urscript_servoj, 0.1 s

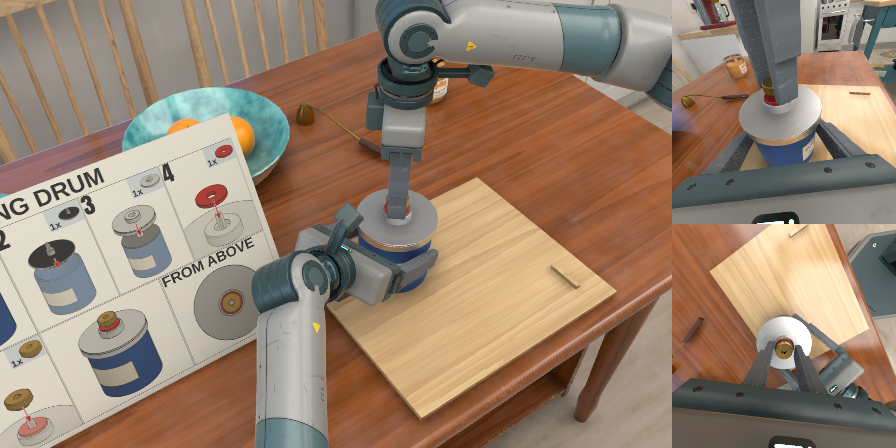R joints 85 56 -76 99 -92 100 -167, 609 -379 152, 0 0 -100, -49 87 0, 38. L joints 50 -15 -49 62 -110 57 -46, 609 -383 63, -2 -88 -47, -100 2 0, 103. Torso joints 605. Camera 284 215 786, 41 -57 -71, -82 -58 -1
servoj([1.4823, 0.9728, -1.3214, 1.7210, -1.6024, 1.7487, -2.9105]) # right
rq_move(180) # right
servoj([0.8755, -0.2689, -0.8565, 1.0758, -1.9163, 0.9913, -0.8009]) # left
rq_move(49) # left
set_torso([0.605])

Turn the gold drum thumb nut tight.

servoj([1.4812, 0.9739, -1.3207, 1.7204, -1.6016, 1.7485, -2.9209]) # right
rq_move(255) # right
servoj([0.8763, -0.2695, -0.8569, 1.0742, -1.9168, 0.9923, -0.7997]) # left
rq_move(69) # left
